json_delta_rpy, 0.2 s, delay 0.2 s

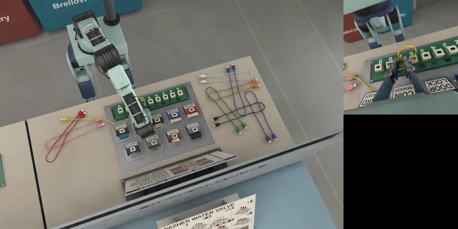R 396 113 56, -72 2 -69, 2 100 1, 15. Base. Camera 1037 26 1550, -33 15 -93, 34 94 3

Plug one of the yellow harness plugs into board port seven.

{"arm": {"position": {"x": 0.0, "y": 0.0, "z": -4.1}, "grip": 0.00}}
